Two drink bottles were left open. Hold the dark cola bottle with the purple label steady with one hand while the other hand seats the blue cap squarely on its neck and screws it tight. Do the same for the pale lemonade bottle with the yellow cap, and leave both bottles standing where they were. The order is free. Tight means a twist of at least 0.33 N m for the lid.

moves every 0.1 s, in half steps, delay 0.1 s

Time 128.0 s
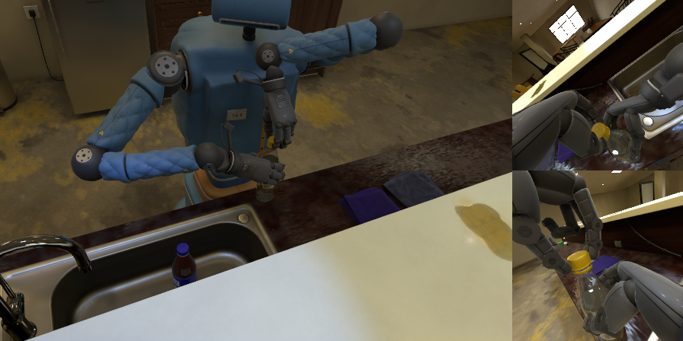C546 R529697451540559570587499450049t517513623i526578624m506580624r485576621e411682424 L528673450500600500451500587024t517475625i525434625m506434625r487460566e590604486

Ri500486498r499496500 Lt503474490i499510496m500508495r500500497
Ri500485497r499496500 Lt503473490i499513496m500511495
Ri500485497r499496500 L500498502t503472490i499516495m500514495r500500497
Ri500485497r499495499 L500498502500502500500r500500497
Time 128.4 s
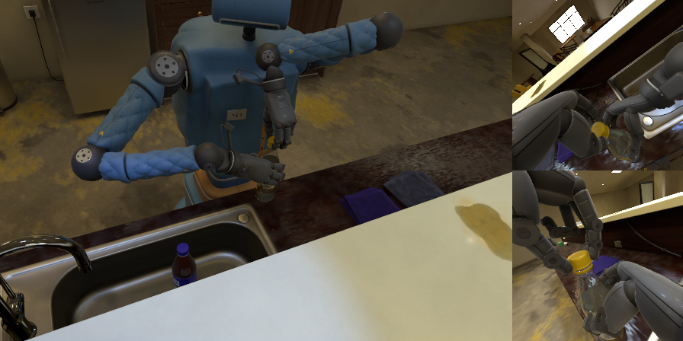C546 R529697450540559570587499450049t517513623i526578624m506581624r485577621e411682424 L528673450499600500451500587022t517472623i525433625m506433624r487460563e590604486

Ri500485497r499495499 L500498502500532500500
Ri500485498r499495499 L500498504500570500500r500500497
Ri500485498r499496499 L502498506500588500500e589544524
Rt503527495i500485498r499496500 L502498504500592502500
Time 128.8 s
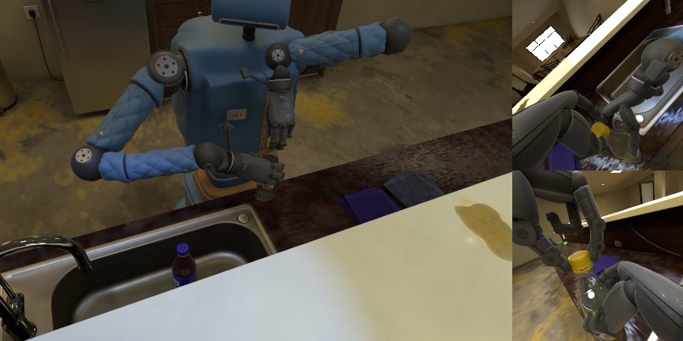C546 R528697451540559570587500450049t517513623i526578624m506580624r485576621e411682424 L528673450500600501484499599022t516472623i525433625m506434624r487460560e598607487

Ri500485497r499496500 L500498504500590502500t504472490r500499498
Ri500485497r499496500 L502500504498588500500t504474491i499514496m500513495e565560522
Ri500485497r499496499 L500500504498584500500t504472490i499515495r500499498
Ri500486498r499496499 L500498504500580500500r500499499
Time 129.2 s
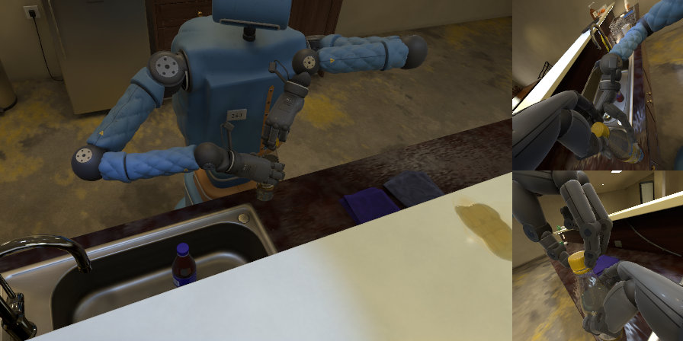C546 R529697451540559570587500450049t517513623i526578624m506580624r485576621e411682424 L528673451500600500550500587022t517472623i525433625m506434624r487459558e615620493

Ri500486498r499496499 L500498502500578500500r500499499e526570491
Rt502528495i500486498r499496500 L500498502500580500500r500499499e509606468
Ri500486498r499497500 L500498504500584500500e491622454
Ri500486498r499497500 L500500504500590500500
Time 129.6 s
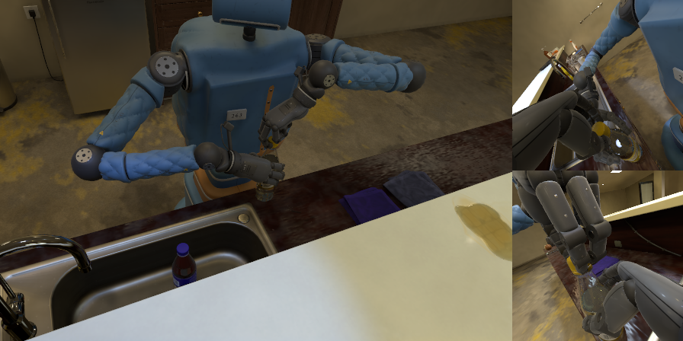C546 R529697451541559570587500450050t518512624i526578624m506579624r485575621e411682424 L528673450500600501590500544022t522472624i525432625m506436624r486457556e620636491

R500498502i500486498r499497500 L500498504500586500500t496472489i499517495
Ri500486498r499497500 L498498506498552500500
Ri500486498r499497500 L498498506498520498500t492472489m500506497
Ri500486498r499497500 L500498508
